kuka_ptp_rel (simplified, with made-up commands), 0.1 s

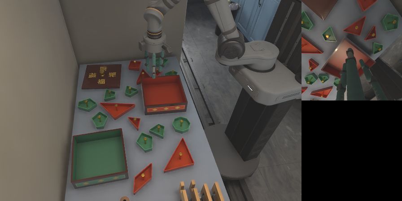R joints 10 19 22 115 -13 51 -22, 500 -183 133, 0 0 -100, -35 -94 0, 55. Torso joints 743. Base. Camera 792 654 856, -22 -65 -73, -95 31 0

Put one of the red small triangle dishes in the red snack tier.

PTP_REL {A1 1.82, A2 1.32, A3 1.64, A4 0.21, A5 0.59, A6 -1.86, A7 0.25}
GRIP(28.7)
